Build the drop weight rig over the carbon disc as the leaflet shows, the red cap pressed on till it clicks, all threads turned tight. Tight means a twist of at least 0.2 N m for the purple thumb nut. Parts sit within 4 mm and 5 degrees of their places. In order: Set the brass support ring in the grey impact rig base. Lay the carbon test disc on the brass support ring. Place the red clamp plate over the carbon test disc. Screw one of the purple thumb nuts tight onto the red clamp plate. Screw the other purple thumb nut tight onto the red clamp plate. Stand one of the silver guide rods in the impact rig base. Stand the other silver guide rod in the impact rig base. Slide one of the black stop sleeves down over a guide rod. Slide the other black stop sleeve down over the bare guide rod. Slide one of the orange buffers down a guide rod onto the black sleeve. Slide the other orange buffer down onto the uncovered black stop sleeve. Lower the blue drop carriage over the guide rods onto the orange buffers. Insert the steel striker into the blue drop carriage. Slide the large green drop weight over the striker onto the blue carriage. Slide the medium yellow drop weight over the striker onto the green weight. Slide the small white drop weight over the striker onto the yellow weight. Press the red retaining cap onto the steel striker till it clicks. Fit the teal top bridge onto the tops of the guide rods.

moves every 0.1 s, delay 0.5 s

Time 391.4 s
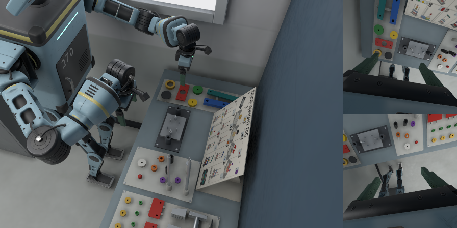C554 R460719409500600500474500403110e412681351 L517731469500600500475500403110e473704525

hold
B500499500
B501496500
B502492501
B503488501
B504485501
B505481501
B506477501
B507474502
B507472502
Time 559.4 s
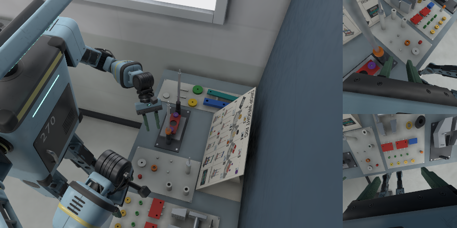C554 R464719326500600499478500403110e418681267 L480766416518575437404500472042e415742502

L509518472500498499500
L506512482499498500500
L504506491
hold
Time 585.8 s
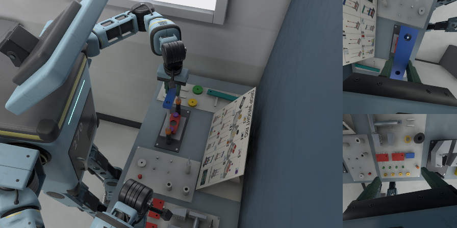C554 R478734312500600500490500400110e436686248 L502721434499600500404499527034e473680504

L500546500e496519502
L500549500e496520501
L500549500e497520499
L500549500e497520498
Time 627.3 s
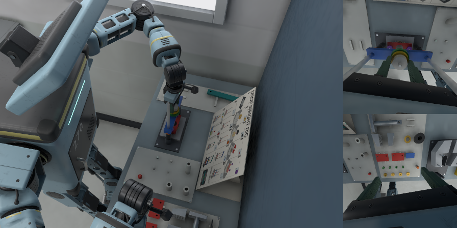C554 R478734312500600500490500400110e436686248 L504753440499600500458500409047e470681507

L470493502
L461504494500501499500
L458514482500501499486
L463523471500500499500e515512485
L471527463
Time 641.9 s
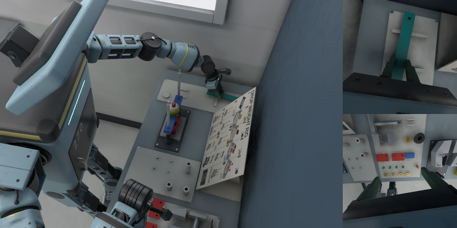C554 R478734312500600500490500400110e436686248 L568792489543589484465500406030e476708490

L465459499500519500500
L462460496500519500500
L464463491499519500500
L468463485499519500500
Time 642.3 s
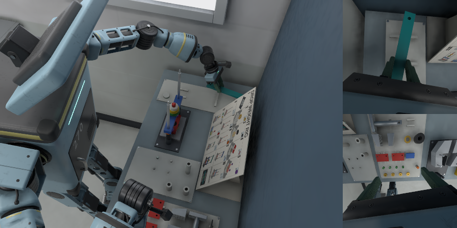C554 R478734312500600500490500400110e436686248 L565777490541589478452501412030e472701500

L473464478499519500500
L478464474500519500500
L482465470500519500500
L483464468499519500500e502488500
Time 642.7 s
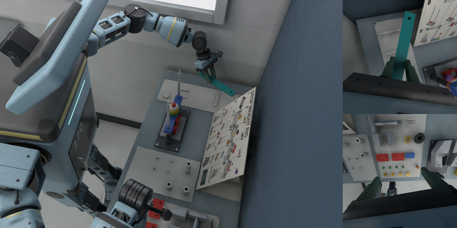C554 R478734313500600500490500400110e436686248 L550760489533589468430500428030e460690514

L484465467499519500500
L485465466499519500500
L484467466500519500500
L483467467500519500500
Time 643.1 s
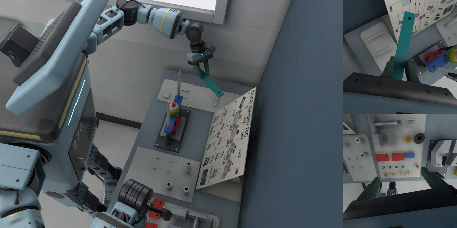C554 R478734312500600500490500400110e436686248 L539745479523589460413500450030e453684520

L480469469499519500500
L478470471499518500500
L475473474500518500500
L474475477500518501500
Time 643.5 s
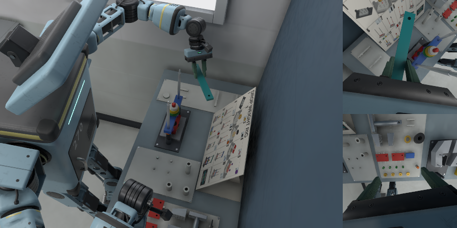C554 R478734312500600500490500400110e436686248 L532731465511588455403500476030e454680519

L475481483499515501500e503492498
L478487489499512500500
L485497494500507500500
L492504497500504500500
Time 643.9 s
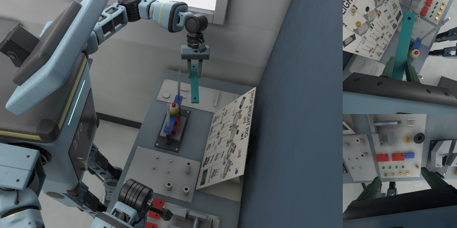C554 R478734312500600499490500400110e436686248 L524718452498588453400500504030e458677517

L497505499
hold
hold
hold
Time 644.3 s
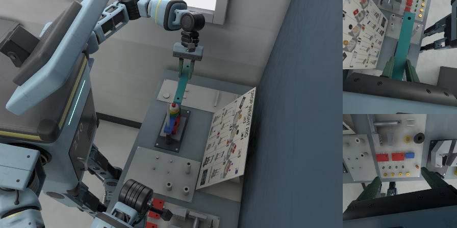C554 R478734312500600500490500400110e436686248 L514711446488588455403500525030e459674516

hold
L499500501
L496500501
L494500501
L494499502
L495499502
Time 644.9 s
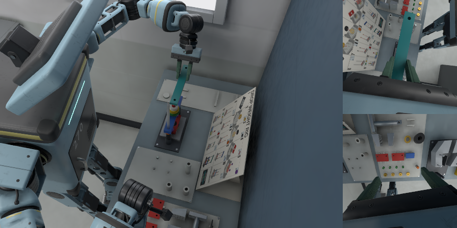C554 R478734312500600500490500400110e436686248 L512712445487588455404500527030e459675516

L495500501
L494500501499500501500
L494500502
L494500502
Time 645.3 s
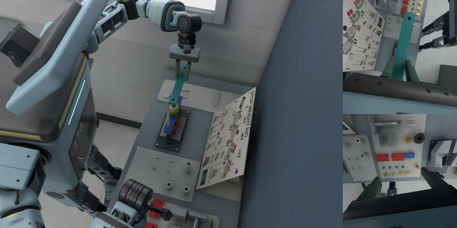C554 R478734312500600500490500400110e436686248 L511712446487589455404500526030e458675517

L495500501
L495500501500499500500
L497501501
L498503500
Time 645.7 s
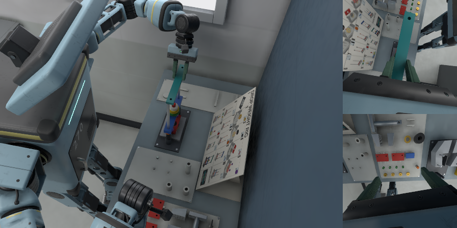C554 R478734312500600500490500400110e436686248 L508713446487588455404499526030e455675519

L500505500
L500506500
L500506500
L500505500
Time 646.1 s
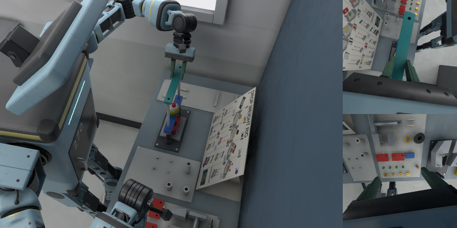C554 R478734312500600500490500400110e436686248 L506713447487588455403499526030e454675519

L500505500
L500505500
L500505500
L500505500
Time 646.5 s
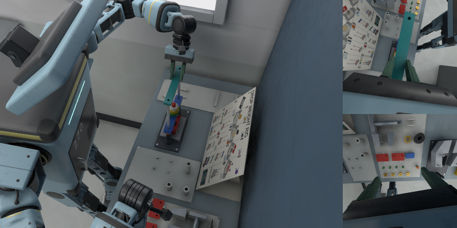C554 R478734312500600500490500400110e436686248 L506715447487588455403499526030e453676520

L500504500
hold
hold
L500500500
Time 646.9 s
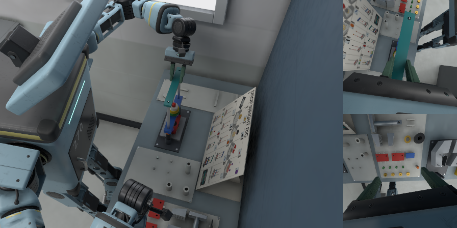C554 R478734312500600500490500400110e436686248 L506718447487588455403499526030e453677520

hold
hold
hold
hold
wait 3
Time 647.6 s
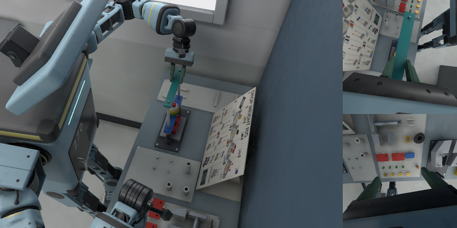C554 R478734312500600500490500400110e436686248 L506719447487588455403499526030e453677520

L500500500500500500510
L500500500500500500509
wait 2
L500499500
L500494501
L501488503
L503485511
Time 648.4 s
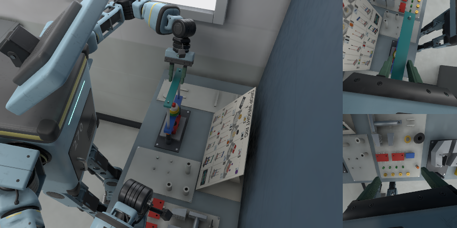C554 R478734312500600500490500400110e436686248 L506719447487588455403499526039e453677520

L505485520
L508483531
L511481539
L512480542
L512480542
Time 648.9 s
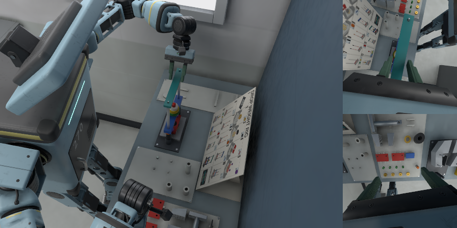C554 R478734312500600500490500400110e436686248 L506715449487588455403499526039e453676520

L511481539
L510483535
L507488525
L505492515
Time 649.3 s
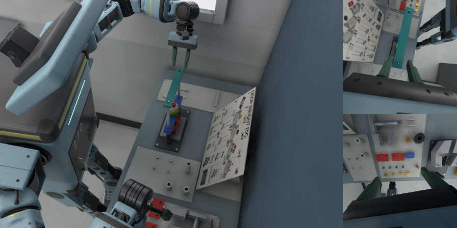C554 R478734312500600500490500400110e436686248 L510708462487588455403499525039e450675521

L502496507
Le500496500
hold
hold
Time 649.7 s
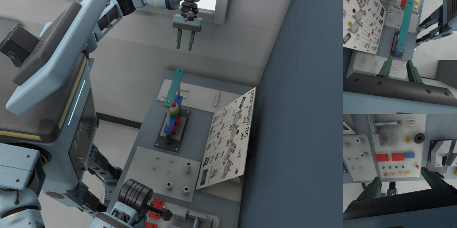C554 R478734312500600500490500400110e436686248 L515700479487588454403499526039e450673522

hold
hold
hold
hold
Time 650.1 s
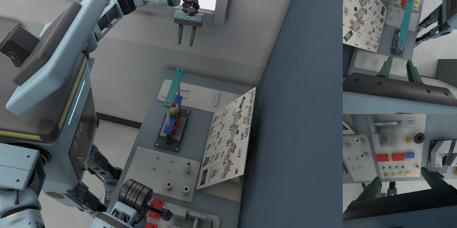C554 R478734312500600500490500400110e436686248 L515699481487588455403499526039e450673521

hold
hold
hold
hold
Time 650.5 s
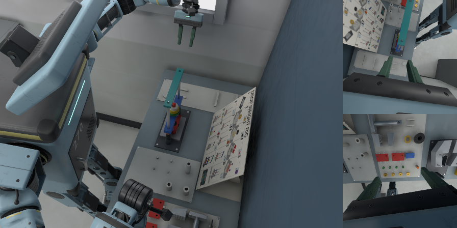C554 R478734312500600500490500400110e436686248 L515699481487588455403499526039e450672521

hold
hold
hold
